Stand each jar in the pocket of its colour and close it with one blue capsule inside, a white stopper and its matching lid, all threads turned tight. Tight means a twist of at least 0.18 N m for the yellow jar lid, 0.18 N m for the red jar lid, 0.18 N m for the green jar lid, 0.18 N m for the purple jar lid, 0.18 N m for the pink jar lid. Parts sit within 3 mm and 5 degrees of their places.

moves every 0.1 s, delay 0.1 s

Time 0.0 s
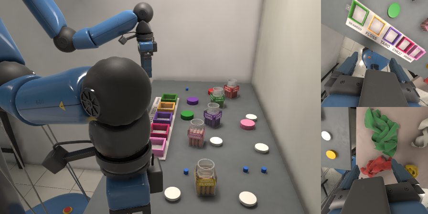C527 R487587314500600500519500402094e426545362 L484587497500600500518500402094e407551499

hold
B501500500
B504501500
L500500500 B507503500
B511505500
B515506500
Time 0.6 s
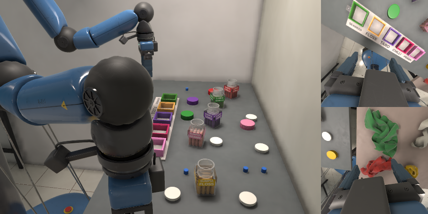C527 R488587314500600500519500402094e428545363 L485587497500600500518500402094e408551500

B518507500
B521509500
B524510500
B527511500
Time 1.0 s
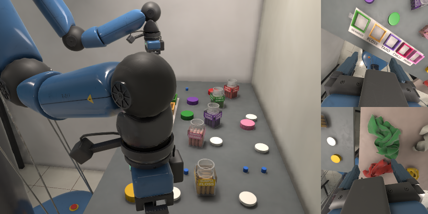C527 R496587319500600500519500402094e435545368 L492587502500600500518500402094e415551504

B529511500
B531512499
B533513499
B534514500
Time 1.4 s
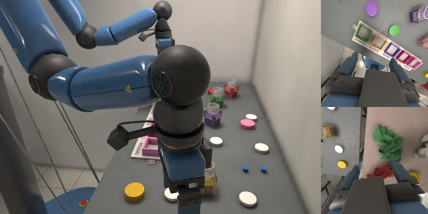C527 R507587326500600500518500402094e446545375 L503587509500600500518500402094e427551511

B535515500
B536515500
B537515500
B537515500
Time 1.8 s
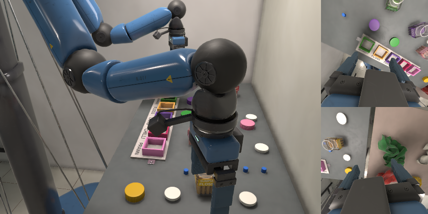C527 R521587335500600500518500402094e460545384 L518587518500600500518500402094e441551521

B536514500
B535514500
B534514500
B533513499
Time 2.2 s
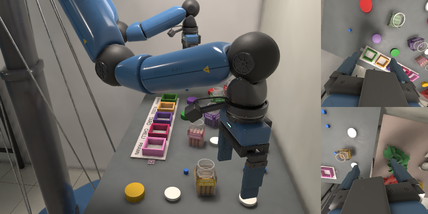C527 R536587345500600500518500402094e475545393 L532587528500600500518500402094e456551530

B531512499
R499499500 B529512500
B527511500
B524510500
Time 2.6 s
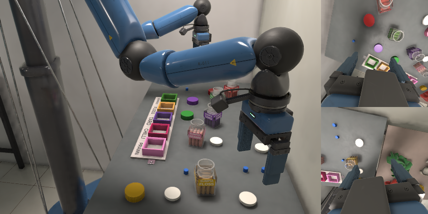C527 R548587352500600500518500402094e487545401 L545587536500600500518500402094e468551538

B521508500
B518507500
B515506500
B511505500
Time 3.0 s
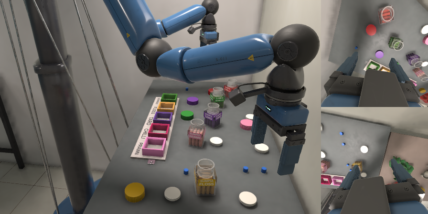C527 R557587358500600500518500402094e496545407 L554587541500600500518500402094e477551543

B507503500
B504501500
hold
hold
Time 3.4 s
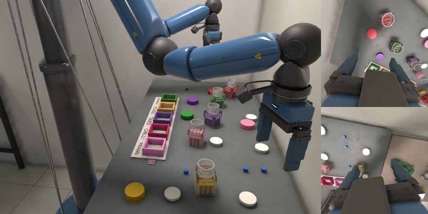C527 R560587360500600500518500402094e499545409 L557587543500600500518500402094e480551545

hold
hold
hold
R491500496500501500486 L499500509
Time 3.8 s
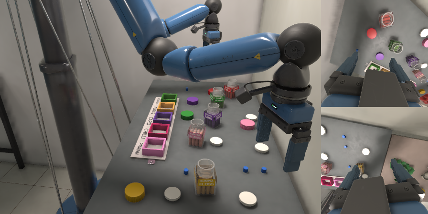C527 R560587360500600500518500402094e499545409 L557587543500600500518500402094e480551545

R480500491500502500500 L497501517
R467499486500503500500 L495506524
R459499483500503500500 L494513528
R455500484500504500500 L494517525
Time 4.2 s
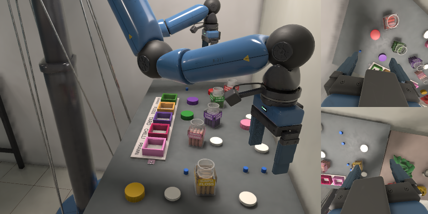C527 R552587356500600500516500401081e495548409 L556588550500600500518500402094e479552548

R455501489500504500500 L496517519
R457505501500503501500 L498514513
R462508515500503501500 L499509508
R476511529500504500500 L499504504
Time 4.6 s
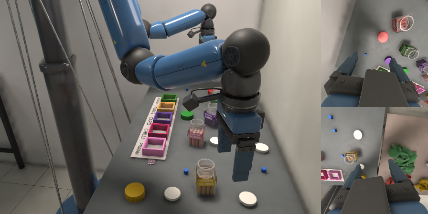C527 R532588353500600500510500401080e484553412 L555595558500600500518500402094e477553550

R489514540500504500500
R498516544500504501500
R503518543500504501500
R505521539500503500500
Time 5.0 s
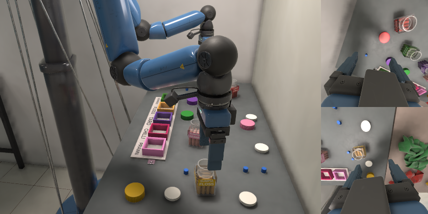C527 R526594369500600500504500400080e474558425 L554597559500600500518500402094e477553551

R505523534501503500500
R504524523501503500500
R503524514500503500500
R501519507
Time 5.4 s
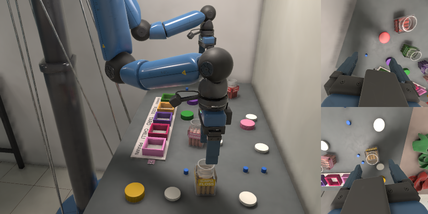C527 R529604383499600500499500400080e469560433 L555597559500600500518500402094e477553551

R500513502
R500507500
R500503500
hold
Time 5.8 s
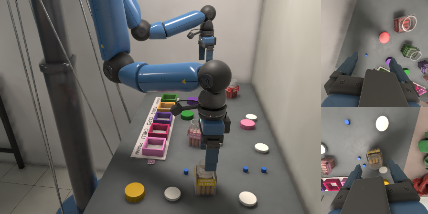C527 R529610385499600500498500400080e467560435 L555596559500600500518500402094e477553550

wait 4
R499499499
hold
hold
R500500500
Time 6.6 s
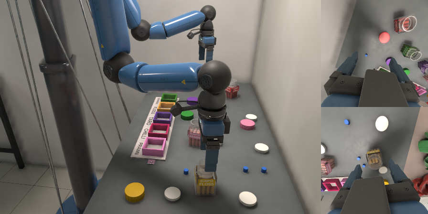C527 R529610385500600500498500400080e467560435 L555596559500600500518500402094e477553551

hold
R499504500
R497512500
R497521500
R498529500
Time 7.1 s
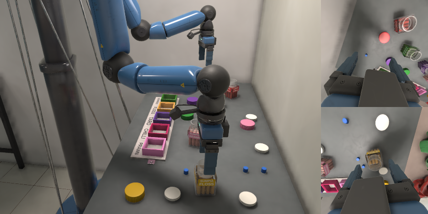C527 R529614385499600500498500400080e467560435 L555596559500600500518500402094e477553551

R499530499
R500524499
R500515500500500499477
R500509501
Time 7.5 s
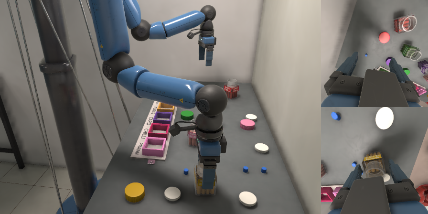C527 R528625385499600500498500400080e467560435 L555596559500600500518500402094e477553551

R500505500
hold
hold
R500500500500500500495
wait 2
R500496500
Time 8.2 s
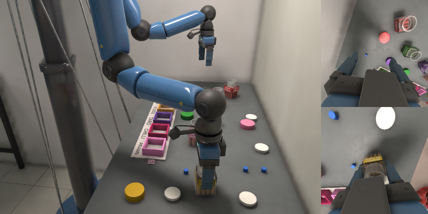C527 R528627385500600500498500400060e467560435 L555596559500600500518500402094e477553551

R499490501
R498478507
R496467516500501500500
R493464528
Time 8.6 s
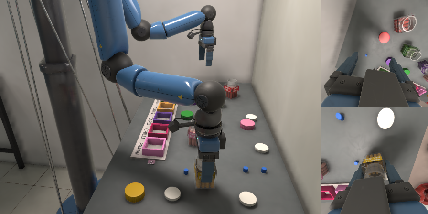C527 R528620387500600500498500400060e465560436 L555596559500600500518500402094e477553550

R490467539500502500500
R489473545
R488478548501502501500
R487482550
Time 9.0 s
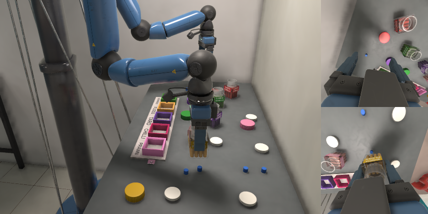C527 R524607404500600499495499400060e457560442 L555596559500600500518500402094e477553550

R487485551501502500500
R487488552
R487490553501502500500
R487492553
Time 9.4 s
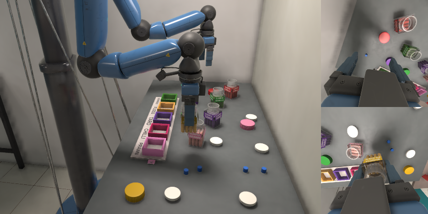C527 R520601427500600499493499400060e445559445 L555596559500600500518500402094e477553550

R487493553501501500500
R487495554501502500500
R487497554
R487499553501502500500
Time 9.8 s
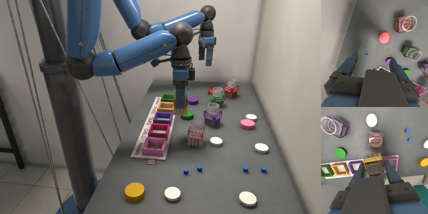C527 R515598450500600499490499401060e438558438 L555596559500600500518500402094e477553550

R487501554
R487503554501502501500
R487505554501502501500
R487509553
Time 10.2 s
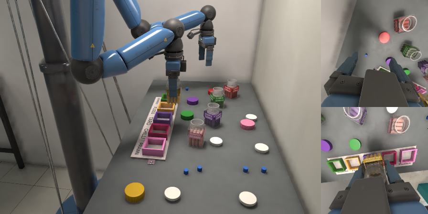C527 R510599473500600499487499401060e444559431 L555596559500600500518500402094e477553550

R487513552501502500500
R488517549
R490520543501502500500
R493524532
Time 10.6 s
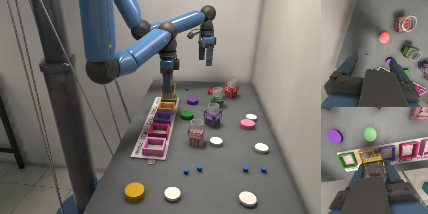C527 R505605495500600499485499401060e454560434 L555596559500600500518500402094e477553550

R495525520
R497520510
R499514503
R500508500
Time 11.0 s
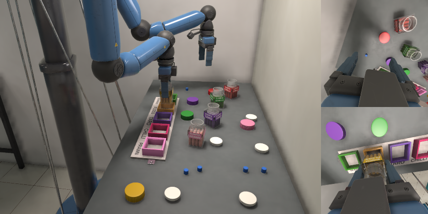C527 R504614502500600500484500401060e458560437 L555597559500600500518500402094e477553551

hold
hold
hold
R500506500
R499513500
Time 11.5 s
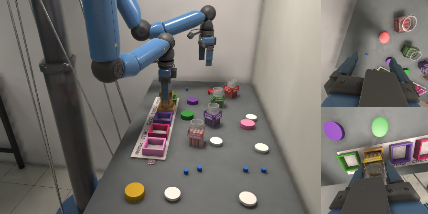C527 R504616502500600500484500401060e458560437 L555596559500600500518500402094e477553550

R499518499
R500520500
R500515500
R500508500500501500512
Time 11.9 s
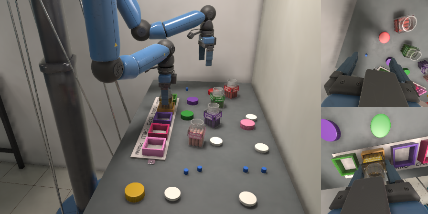C527 R504623502500600500484500401060e458560437 L555596559500600500518500402094e477553551

R499504500
hold
R500500500
hold
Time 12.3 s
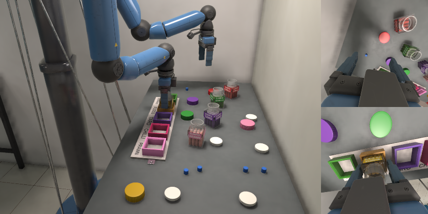C527 R504626502500600500483500401072e458560437 L555596559500600500518500402094e477553550

hold
hold
R500495500
R500489500
R500483500
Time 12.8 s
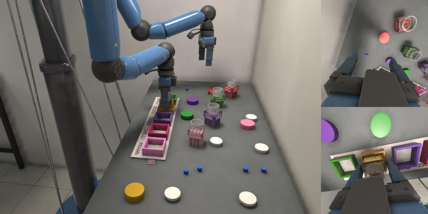C527 R504624502500600500483500401072e458560437 L555596559500600500518500402094e477553551

R500477500500500500508
R503470499500503500500
R509467499500507500500
R523471498500510500500
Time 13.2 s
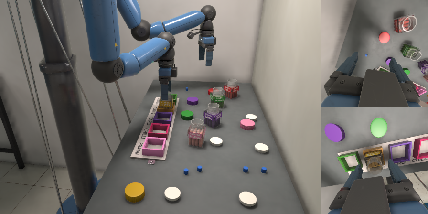C527 R505613502500600500480500402080e458560437 L555596559500600500518500402094e477553551

R535478495500513500500
R542488492500514501500
R545497489499514500500
R545500484499513500500
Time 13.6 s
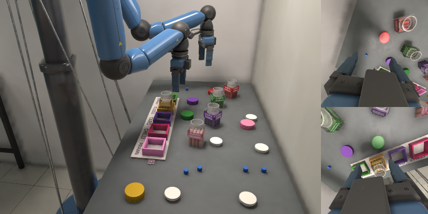C527 R520605499499600501461500408080e463560443 L555596559500600500518500402094e477553551

R543500479500513500500
R540500474500514499500
R536500470499514499500
R532500468499514499500
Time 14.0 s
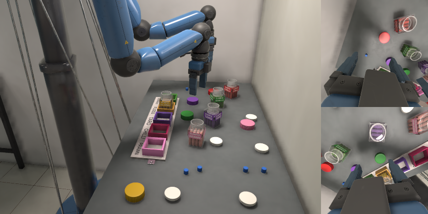C527 R538605488499600500443500418080e471560447 L555597559500600500518500402094e477553551

R528500469500513499500
R521504473500511499500
R515508480500509500500
R508510490
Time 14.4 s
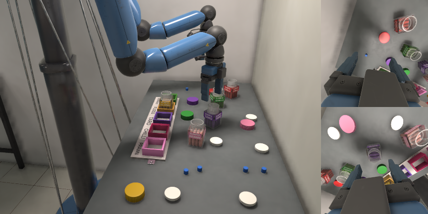C527 R549606475500600500429500430080e475559446 L555597559500600500518500402094e477553550

R502510497
R500507500
R500503500
hold
